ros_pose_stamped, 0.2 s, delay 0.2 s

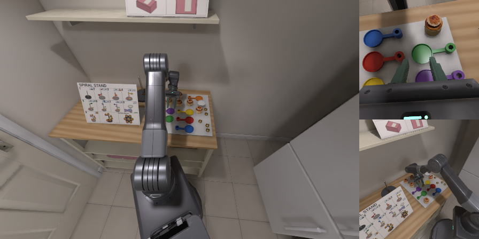R 530 -243 940, -55 37 -75, 55 83 1, 43. Base. Head -24 50. Camera -97 -33 1578, 59 -26 -77, -41 -91 0
pose: {position: {x: 0.5300, y: -0.2432, z: 0.9395}, orientation: {x: -0.269, y: -0.895, z: -0.106, w: 0.340}}
gripper: {position: 0.0428}
base: {forward: 0.0000, left: 0.0000, turn_left: 0.000}
head: {pan: -0.420, tilt: 0.873}

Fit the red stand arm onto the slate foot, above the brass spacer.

pose: {position: {x: 0.4638, y: -0.2677, z: 0.9146}, orientation: {x: -0.119, y: -0.927, z: -0.046, w: 0.354}}
base: {forward: 0.0000, left: 0.0001, turn_left: 0.000}
head: {pan: -0.422, tilt: 0.871}
